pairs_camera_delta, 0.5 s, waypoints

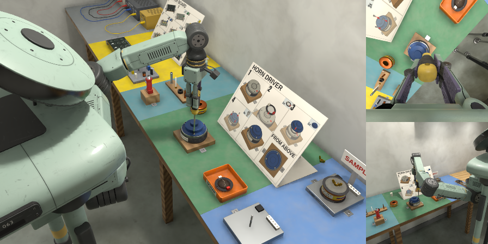R 44 -80 1221, 0 78 62, -47 55 -69, 31. Base. Camera 924, 0 -79 -62

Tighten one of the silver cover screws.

position x=-2 y=+2 z=+4 rotation rx=-0.3 ry=+53.6 rz=+42.9 grip=-30 | base forward=+0 left=+0 turn_left=+0.0
